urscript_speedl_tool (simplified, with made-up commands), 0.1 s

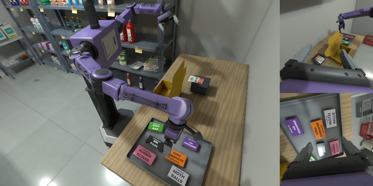R 83 596 293, -10 98 -17, -55 -20 -81, 94. L 174 325 986, 23 29 -93, -93 35 -12, 94. Base. Camera 739, -7 68 73, 99 10 0

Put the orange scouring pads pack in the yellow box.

right: speedl(in_tool([0.000, 0.000, 0.000, 0.00, 0.00, 0.00]), a=5)
right: rq_move(0)
left: speedl(in_tool([0.000, 0.000, 0.000, 0.00, 0.00, 0.00]), a=5)
left: rq_move(0)
set_base([0.000, 0.000, 0.00])
